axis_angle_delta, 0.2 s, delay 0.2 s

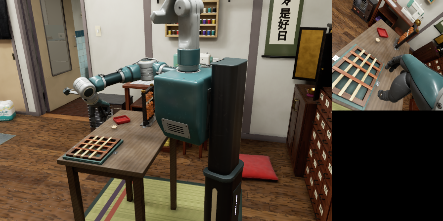R 541 -3 944, 0 0 -100, 33 -94 0, 60, tips 15 9 124, 23 84 125, 6 84 126, -10 40 66, -22 39 59. Base. Camera -408 782 1440, 54 -76 -35, -82 -57 -2

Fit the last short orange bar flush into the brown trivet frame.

done
